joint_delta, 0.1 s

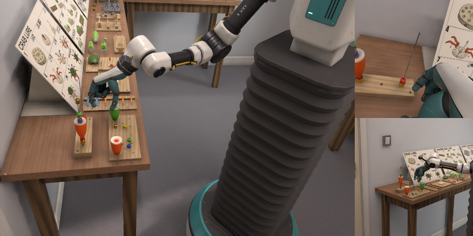R joints 8 24 91 2 -64 66, 507 -429 92, 28 20 -94, 57 -82 0, 29, tips 15 16 125, 15 78 125, 6 44 74, -10 40 66, -21 39 59. Torso joints 449. Base. Camera 949 247 691, -61 -49 -62, -68 72 10

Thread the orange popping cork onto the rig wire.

R527412507418459481501t500500500i500500500m500500500r500500500l501500500 B500500500
